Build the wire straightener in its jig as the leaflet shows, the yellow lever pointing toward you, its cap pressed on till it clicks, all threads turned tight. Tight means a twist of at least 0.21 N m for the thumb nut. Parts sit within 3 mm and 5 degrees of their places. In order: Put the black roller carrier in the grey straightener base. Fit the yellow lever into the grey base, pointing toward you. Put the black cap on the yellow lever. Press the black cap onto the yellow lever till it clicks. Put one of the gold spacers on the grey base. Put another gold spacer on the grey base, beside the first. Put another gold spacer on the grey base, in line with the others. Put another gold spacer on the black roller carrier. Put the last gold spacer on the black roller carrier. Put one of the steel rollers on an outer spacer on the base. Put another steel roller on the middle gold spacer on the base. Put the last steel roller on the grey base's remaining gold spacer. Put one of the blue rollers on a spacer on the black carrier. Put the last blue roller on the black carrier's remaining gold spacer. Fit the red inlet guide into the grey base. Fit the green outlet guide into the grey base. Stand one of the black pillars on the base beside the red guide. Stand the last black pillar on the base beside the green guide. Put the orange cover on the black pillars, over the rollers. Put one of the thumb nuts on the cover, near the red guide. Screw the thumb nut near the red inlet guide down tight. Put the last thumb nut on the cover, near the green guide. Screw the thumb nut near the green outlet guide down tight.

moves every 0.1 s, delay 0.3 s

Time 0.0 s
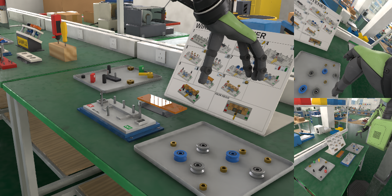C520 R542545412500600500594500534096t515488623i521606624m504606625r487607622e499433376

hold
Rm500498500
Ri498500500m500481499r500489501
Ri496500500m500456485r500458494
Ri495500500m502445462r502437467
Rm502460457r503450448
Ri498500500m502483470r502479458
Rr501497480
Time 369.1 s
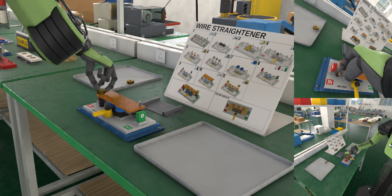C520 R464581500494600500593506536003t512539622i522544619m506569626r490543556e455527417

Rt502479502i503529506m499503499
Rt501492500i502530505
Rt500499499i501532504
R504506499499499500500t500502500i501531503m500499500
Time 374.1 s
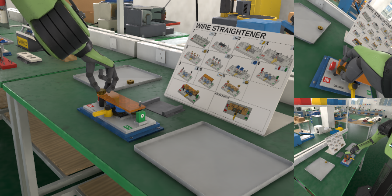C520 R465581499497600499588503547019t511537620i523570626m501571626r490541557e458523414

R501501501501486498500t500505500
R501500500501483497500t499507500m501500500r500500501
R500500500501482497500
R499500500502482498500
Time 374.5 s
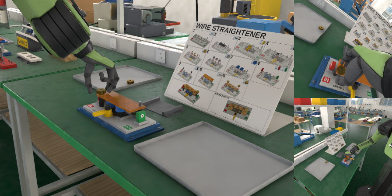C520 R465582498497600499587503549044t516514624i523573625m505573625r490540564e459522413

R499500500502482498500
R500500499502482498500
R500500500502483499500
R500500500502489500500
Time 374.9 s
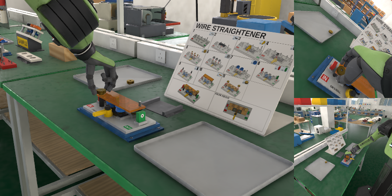C520 R465582499501600501571498571037t515521624i523573625m506572625r490540566e464515410

hold
hold
hold
R499500499t500504500i500497501m500495500
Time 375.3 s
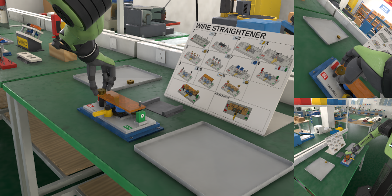C520 R466582499503600504553495585037t515521624i523573625m506572625r490540566e470507409

R498499499
Rt500504500i500496500m500495500
Rt500504500i500494500m500494500
Rt500504500i500494500m500494500
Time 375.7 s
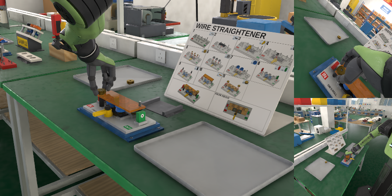C520 R465582498503600504553495585033t515523624i523571626m506570626r490540566e470507409

Rt500504500i500494500m500500499
Rt500501500i500498500m500497499
R499500499500501500500t501517495i499491497m499490496r500500499
R500500500499507500500t503529489i498485495m499483494r500500497
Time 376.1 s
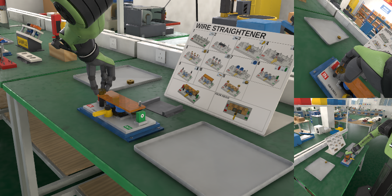C520 R465582498502600504553495585024t515526625i523566626m507566626r490540566e470507409

R500500500498514501500t503532486i498482493m499482492
R499500500498518501500t504535484i497481493m499481491r500500497
R500500500498518502500t506538482i496480492m499479490r500500497
R500500500498518502500t508540480i496479492m499477489
R501500499498518502500t510540480r500500497
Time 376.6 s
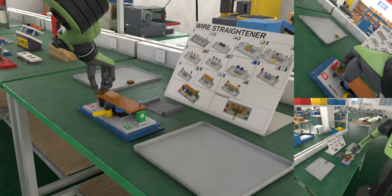C520 R465582498502600503561496579020t514529624i524564625m506565626r490541563e467510409

R501500498498519503500t512540480
R501500500499519503500t513539480i495479490m506482490r500501497
R502501500499519503500t514535482i494478490m506480489
R502502499499518503500t510529485i494481492m505479489r500501498
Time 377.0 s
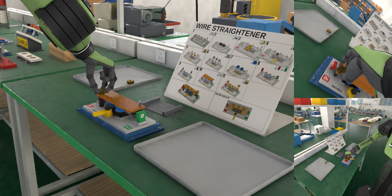C520 R465582499499600500579501561016t509531623i526563625m499561625r490541560e461519411

R501503499499512502500
hold
Rt510531483r499501499
R497504500
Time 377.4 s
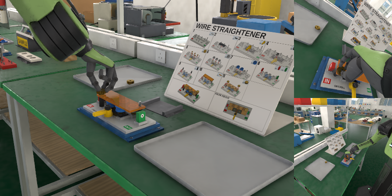C520 R465581499495600500592504539009t509538621i525560624m504564625r490542557e457524415

Rt509532484m494480490
R497503500t508523490i498490497m495485493r500500502
Rt506502499i500503500m497497497r501498506
Rt506487503i501511502m499507500r501499507
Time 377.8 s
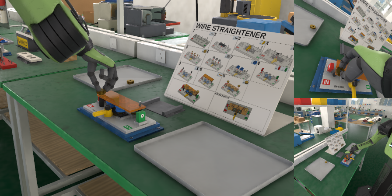C520 R466581498495600500594504534010t510536622i524560624m511564625r489543556e457525416

Rt506484503i500513502m499509500r500499506
Rt506481503i500512502m499509501r500499505
R500503500t506479503i500505500m499504500
Rt503488501i500501500m499500500
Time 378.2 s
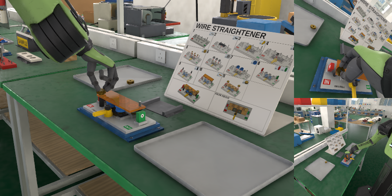C520 R465581499495600500594505535013t511536622i524563624m508566624r490541561e456525416

Rt499500500i500498500
Rt498504500
Rt498505500
hold
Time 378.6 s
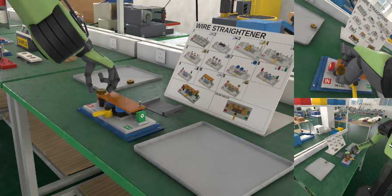C520 R465582498495600499594505535042t517516625i524574625m506573625r490540566e456525416

R500499500
R500499500
R500499500500500500500
hold
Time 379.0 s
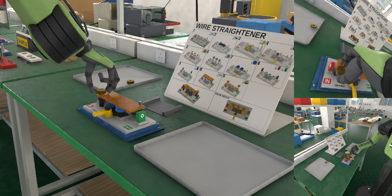C520 R465582498495600499594505535036t515521625i524572626m506572625r490540566e456525416

hold
R500501501500492499500
R500502501500485498500
R500502500501482497500
R500501500501482497500
R499500500501482497500
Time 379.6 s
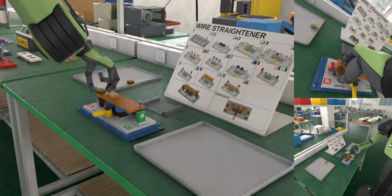C520 R465582499495600499592505538036t515521625i524572626m506572625r490540566e457525416

R499500500502482498500
R499500500502482498500
R500500499502482498500
R500500499502482498500
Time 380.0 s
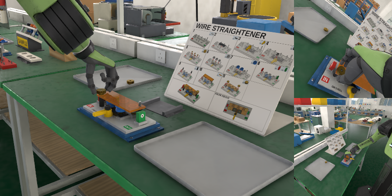C520 R465582499500600499579501561036t515521625i524572626m506572625r490540566e461519412

R499500499502484499500
R499500500501490500500
hold
R500500500500499500500
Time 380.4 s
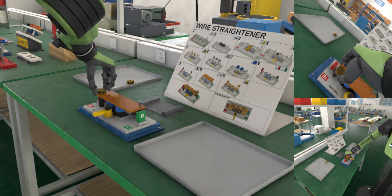C520 R465582499503600503560496580036t515521625i524572626m506572625r490540566e467510409

hold
hold
hold
hold
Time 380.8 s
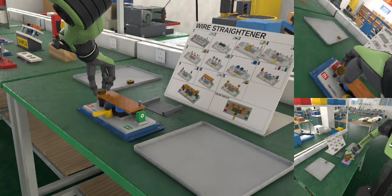C520 R465582499503600504553495585036t515521625i524572626m506572625r490540566e470507409

Rt500505500i500494500m500495500
hold
R499500499t500505500i500494500m500495500
Rt500505500i500494500m500495500
Rt500505500i500494500m500495500
Rt501507498i499495498m500497499
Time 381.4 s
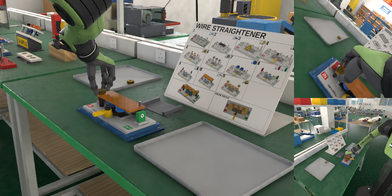C520 R465582499503600504553495585028t515525625i524568626m506569625r490540566e470507409

R500500500t502524491i498488495m500490495r500500498
R500500500500501500500t505538482i497480492m499483491r500500497
R500499500499508500500t505542479i497478491m499481490r500500497
R500499501499514501500i496477491m500481491r500500497
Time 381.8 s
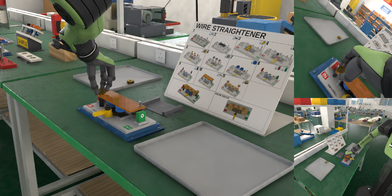C520 R465582499503600504553495585022t515528625i524564626m506566625r490540566e470507409

R500499501498517502500r500500497
R500499501498518502500t507541479r500500497
R500499501498518502500m498480491r500500497
R501499500498518502500
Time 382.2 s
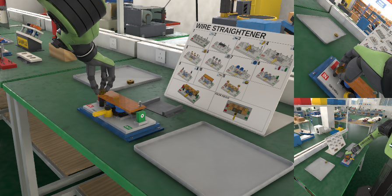C520 R465582498502600502563497577019t513530624i526563625m507565624r490540562e467511409

R501499500499518503500t513542479i495480492r500501497
R501500499499519503500
R501500498499519503500t517542478m498479490
R501500498498518502500m498478489r500501499
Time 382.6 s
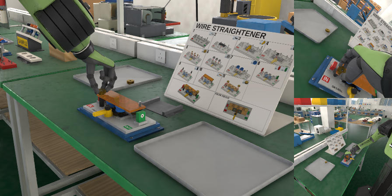C520 R465582499499600500579500561018t508530624i526561625m507565625r490540559e461519412

R501500499499512501500t519540479r500502499
Rt511532483i493480492m501477490
hold
R501503498t512534482
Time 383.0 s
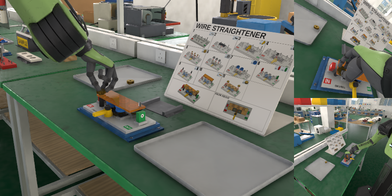C520 R465581499495600500593505537008t508539621i527559624m504566625r490542556e456525416

Rt512534483i494483492
R500503497t510524490i496490495m501485493r500499502
R500502497t508500500i498505500m502499498r500499505
Rt508482503i500516501m502510500r500498509
Rt508479502i500519501m501512500r500498508
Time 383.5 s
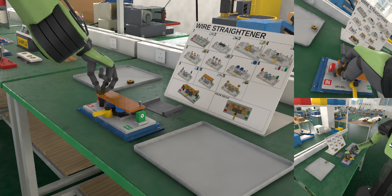C520 R465581499495600500593505535007t507538622i526556624m504564625r490543556e456525416

Rt506477502i500518501m501511501
Rt505479501i498507500m501504500
Rt500496500i498500500
Rt498503500m500499500
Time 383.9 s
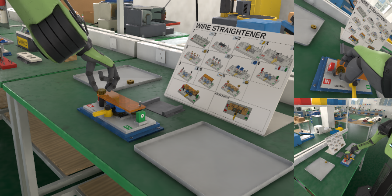C520 R465581498495600499594505535034t515525624i525573625m506574625r490540565e456525416

R500500500500499500500t498508500i500497500m500496500
R500501501500493499500i500496500
R500501501501486498500t500510499i500495500m500495499r500500499
R500500500501482497500t500501500i500498500m500499500r500500501
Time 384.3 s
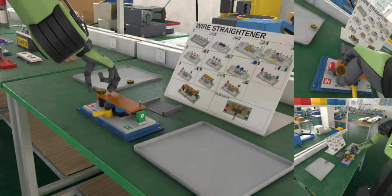C520 R465582499495600499594505535045t515516624i523576625m507576625r490540566e456525416

R499500500501482497500t501509499i500495499m499495499r500500499
R499500500501482497500t500497501i500501500m500501501r500500501
R499500500502482497500
R500500500502482498500t499495501
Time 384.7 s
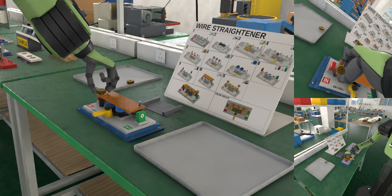C520 R465582499498600499585502553033t515523624i523572625m507571625r490540566e459522414

R500501499502482498500t500498500m500501500
R500500499502482498500
R499500499502483499500
R499500500501490500500
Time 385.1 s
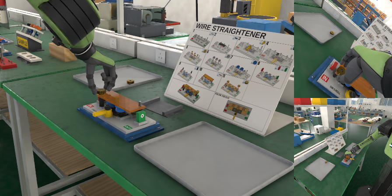C520 R465582499502600501571498571035t515522624i523572625m507572626r490540566e464515410

R500500500501496500500
hold
hold
hold
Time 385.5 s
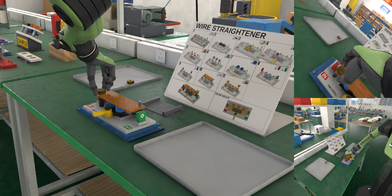C520 R465582499503600504553495585036t515521624i523572625m506572625r490540566e469508409

hold
R499500500
R499501500
hold
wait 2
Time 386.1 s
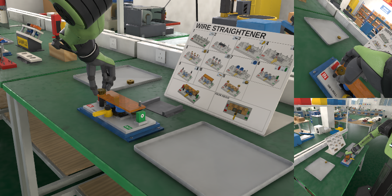C520 R465582499503600504553495585036t515521624i523572625m506572625r490540566e470507409

R500499499t500505500i500496500m500495500
R499499499
Ri500496500m500495500
R499500500500500500500t500504500i500496500m500495500
Ri500496500m500494500
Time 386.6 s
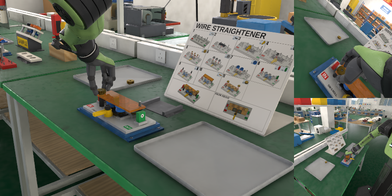C520 R465582499503600504553495585034t515522624i523572625m506571625r490540566e470507409

Rt500504500i500496500m500500499
Rt500499500i500496500
Rt500506498i500498499m500494498r500500499
Rt501517495i499493498m499488497r500500497
Rt502523493i499490497m499486496
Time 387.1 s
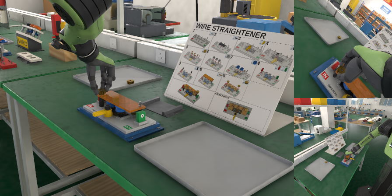C520 R465582499503600504553495585024t515527624i523566625m506566626r490540566e470507409

Rr500500497
Rr500500497
R500499500500501500500i498491497r500500497
R500499500499507500500r500500497
R500500500498514501500
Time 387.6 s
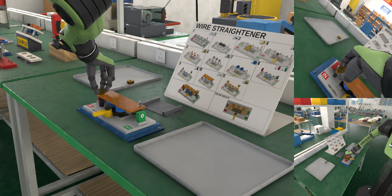C520 R465582499503600504553495585021t515528624i524564625m506565626r490540563e470507409

R500500500498518502500t502523492i498490497m500488495r500501497
R500499500498517502500t504526491i498489496m500486494
R500499500499511501500t506528489i498488496m500484493r500501498
Rt508530488i498487495m499483492r500501498
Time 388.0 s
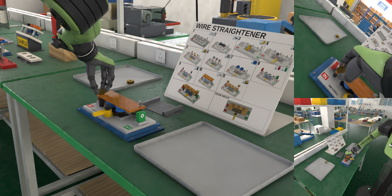C520 R465582499503600503558496581021t515528624i524564625m506565626r490540560e467511409

Ri498488496
R500500499t509530488r500501499
R500500499499502500500
R501500499499508501500
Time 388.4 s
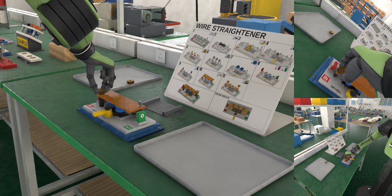C520 R465582499501600501573499569020t511529624i524563625m507565626r490542557e463516410

R501500499499514502500t510530488
R501500499499518503500
R501500499498518503500
R501500499499512501500t513529488m500482492
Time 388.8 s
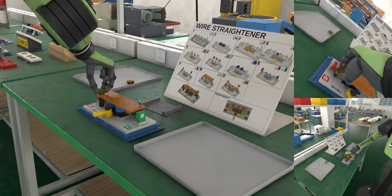C520 R465582499501600500574499567020t511529624i525563625m506565626r490542556e462517411

hold
R501500498500502500500t515529488i496488495m499481492
hold
Rt507525490i497487495m498479491
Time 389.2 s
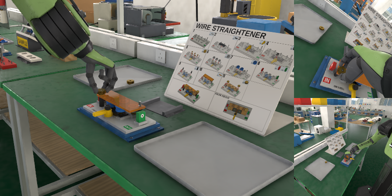C520 R465582499497600500587503548020t509530623i525562625m507566626r490543556e458522414

Rt500521492i499489497m498481492
Rt499513495i499494498m499486494r500500502
R502502498t497498501i500504501m500497498r500498506
Rt497486502i500511501m500504498r500499507
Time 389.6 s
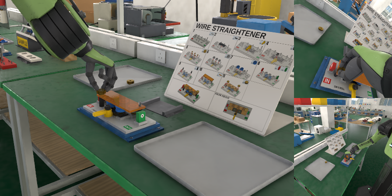C520 R465581499497600500588503547012t519536622i524560624m506567626r490543556e458523414

Rt497484503i500512502m500505499r500499506
Rt496481503i500510501m500505499r500499505
Rt496484502i500503500m500502500
Rt499497500
R500499500t500502500i500499500
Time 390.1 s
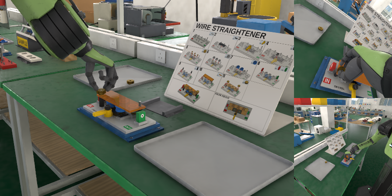C520 R465581499497600500588503547025t517531623i524570625m506570625r490541563e458523414

R500499500500499500500t501504499i500499500
R500501500500493499500t501503500
R500503500500486498500
R500503500501482497500
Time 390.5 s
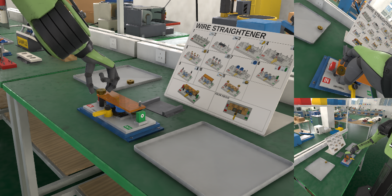C520 R465582499497600500588503547039t514519625i524573625m506573625r490540566e458523414

R499501500502481498500
R499500500502482498500
R499500500502482498500
R500500500502482498500
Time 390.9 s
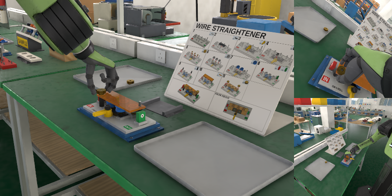C520 R465582499499600499581501558036t515521625i524572625m506573625r490540566e461519412

R500500499502482498500
R500500499502482499500
R500500499502482500500
R500500499502483500500
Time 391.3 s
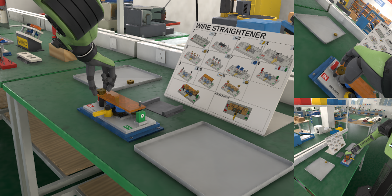C520 R465583499503600503561496580036t515522625i524572625m506573625r490540566e467511409

R500500500502484500500
R500500500501489500500
hold
hold
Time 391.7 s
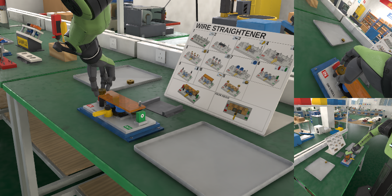C520 R465583498503600506538493592036t515522625i524572625m506573625r490540566e473502410

hold
R499500500t500505500i500495500m500496500
R499500499
Rt500505500i500495500m500496500
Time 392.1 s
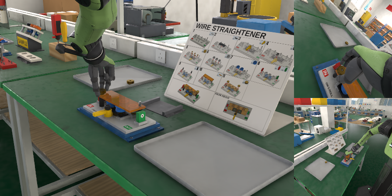C520 R465583499502600507529492595036t515522625i524572625m506573625r490540566e476498411

Rt500505500i500495500m500496500
Rt500505500i500495500m500496500
Rt500500499i499500500m500496501
Rt500508498i499496499m500497499
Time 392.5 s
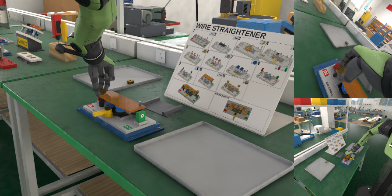C520 R465583498502600507529493595026t515526625i524567625m506568625r490540566e476498410

Rt502522493i499490497m500492496r500500498
Rt504534486i498483494m499486493r500500497
Rt504536484i498482493m499484492r500500497
Rr500500497
Ri497482494m500484493r500500497
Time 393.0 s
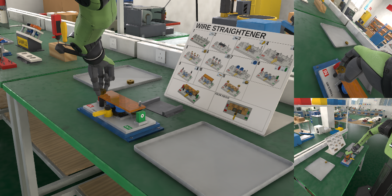C520 R465583498502600507529493595022t515529624i524565625m506566625r490540565e476498410

R500499501500502500500r500500497
R500499501499508500500t505534485r500500497
R500499501499514500500
R500499501498517500500r500501498
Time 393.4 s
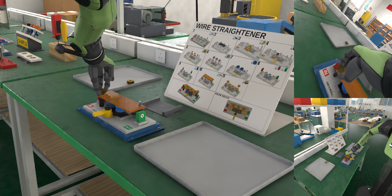C520 R465583498502600507529493595020t515530624i525564625m505566625r490540561e476498410

R500500501498517500500
R501500501499512500500t509535485m499482492r500501498
R501499500
hold
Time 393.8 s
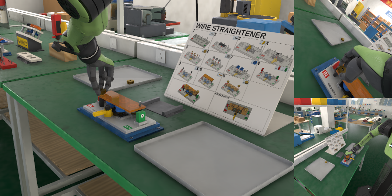C520 R465583498503600505546495588020t511530624i525563625m506567625r490541558e472504409

R502500499t508535485i496485494r500502499
R502500499500502500500
R503500499499508500500
R503500499498514501500
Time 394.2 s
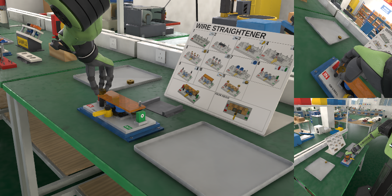C520 R464582499503600504553495585019t513530624i525562625m506567625r490541556e469508409

R503500499498518502500
R503500499498518502500t509535484m500481491
R504500498498513501500
R503500498t512535484m499480491
